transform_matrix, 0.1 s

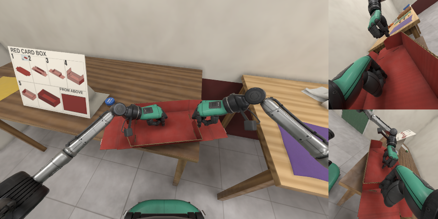R 425 -146 877, 4 13 -99, 24 96 14, 0, tips 21 43 80, 18 45 123, 6 43 75, -10 40 66, -23 39 60. L 473 8 814, 10 -37 -92, -25 89 -38, 0, tips 21 -44 80, 17 -48 125, 6 -43 74, -10 -40 66, -22 -39 60. Base. Head 0 42. Camera 129 0 1306, 66 0 -75, 0 -100 0
right matrix: -0.970 0.239 0.037 0.425 0.242 0.961 0.131 -0.146 -0.004 0.136 -0.991 0.877; gripper: 0.000; thumb: 0.021 0.043 0.080; index: 0.018 0.045 0.123; middle: 0.006 0.043 0.075; ring: -0.010 0.040 0.066; little: -0.023 0.039 0.060
left matrix: -0.962 -0.252 0.101 0.473 -0.271 0.888 -0.371 0.008 0.003 -0.384 -0.923 0.814; gripper: 0.000; thumb: 0.021 -0.044 0.080; index: 0.017 -0.048 0.125; middle: 0.006 -0.043 0.074; ring: -0.010 -0.040 0.066; little: -0.022 -0.039 0.060
base: 0.000 0.000 0.000
head: -0.001 0.734

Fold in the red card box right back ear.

right matrix: -0.964 0.264 0.040 0.434 0.267 0.955 0.130 -0.169 -0.004 0.136 -0.991 0.887; thumb: 0.021 0.044 0.080; index: 0.018 0.046 0.124; little: -0.022 0.039 0.060
left matrix: -0.962 -0.253 0.098 0.473 -0.271 0.892 -0.361 0.008 0.004 -0.374 -0.927 0.805; thumb: 0.021 -0.045 0.081; index: 0.016 -0.050 0.125; middle: 0.006 -0.043 0.075
head: -0.003 0.734
